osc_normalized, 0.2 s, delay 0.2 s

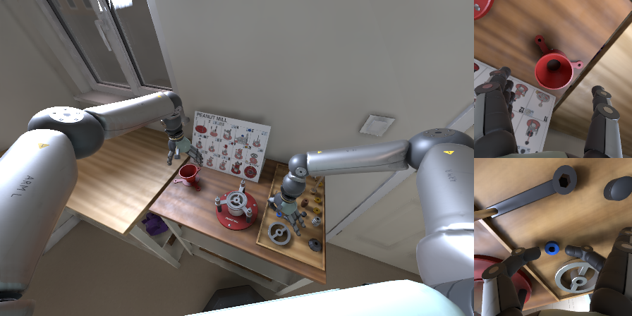R 430 -243 16, 1 1 -100, -79 -62 -1, 36, tips 0 -28 129, 23 101 130, 0 26 131, -23 103 129. L 687 168 145, 1 0 -100, 4 100 0, 126, tips 0 76 145, 23 -74 146, 0 -74 147, -23 -74 147. Base. Camera 138 -12 699, 70 -9 -71, -13 -99 0

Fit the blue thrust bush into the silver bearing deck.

[0.000, 0.000, 0.000, 0.000, 0.000, 0.000, 0.54, 0.000, 0.030, 0.002, 0.000, 0.000, 0.000, 0.000, -0.033, 0.000, 0.000, 0.000, 0.000, 0.000, 0.000, 0.000, 0.000, 0.000, 0.000, -1.00, 0.000, 0.000, 0.000, 0.000, 0.000, 0.000, 0.000, 0.000, 0.000, 0.000, 0.000, 0.000, 0.000, 0.000, 0.000]
